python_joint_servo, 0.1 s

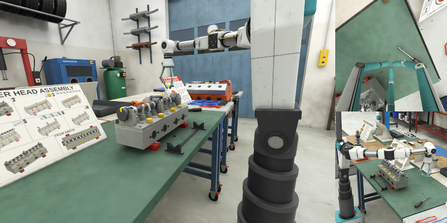R joints 104 49 -103 39 -82 93 -43, 667 -512 979, 0 0 -100, -84 -54 0, 11, tips 0 -13 198, 9 5 197, -10 6 197. Torso joints 320. Base. Camera 21 511 1083, 53 -82 -23, -84 -54 -4
arm.servo_j([1.821, 0.863, -1.793, 0.685, -1.436, 1.617, -0.759])
arm.gripper.move(0.011)
arm.move_thumb(0.000, -0.013, 0.198)
arm.move_index(0.009, 0.005, 0.197)
arm.move_middle(-0.010, 0.006, 0.197)
torso.move(0.320)
base.move(0.000, 0.000, 0.000)

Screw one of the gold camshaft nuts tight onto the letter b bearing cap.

arm.servo_j([1.707, 0.902, -1.782, 0.781, -1.433, 1.494, -0.801])
arm.gripper.move(0.020)
arm.move_thumb(0.000, -0.016, 0.200)
arm.move_index(0.014, 0.008, 0.199)
arm.move_middle(-0.014, 0.008, 0.199)
